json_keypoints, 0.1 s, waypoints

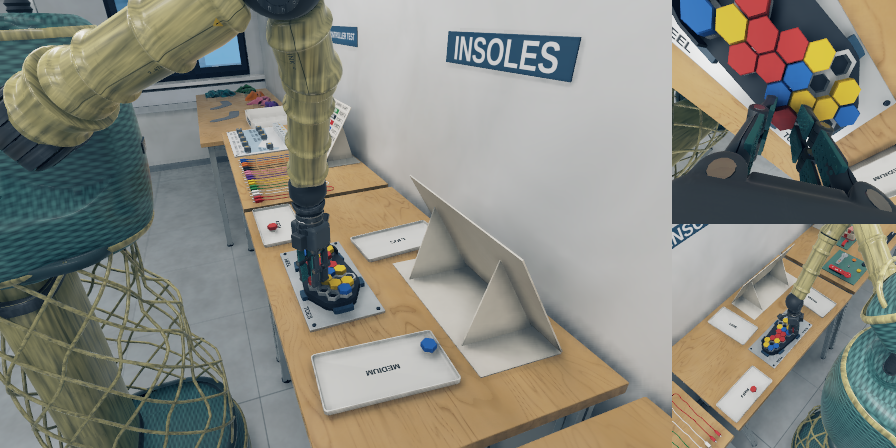R 529 -248 71, -1 -1 -100, 48 -88 0, 29. Base. Camera 329 -1034 641, 28 84 -47, 94 -34 -4
{"arm": {"points": [530.5, -247.8, 190.5, 517.7, -226.9, 70.5, 541.0, -270.0, 70.6]}, "base": [0.0, 0.0, 0.000]}

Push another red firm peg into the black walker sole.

{"arm": {"points": [530.4, -247.1, 190.2, 516.5, -223.6, 70.2, 542.7, -271.9, 70.3]}}
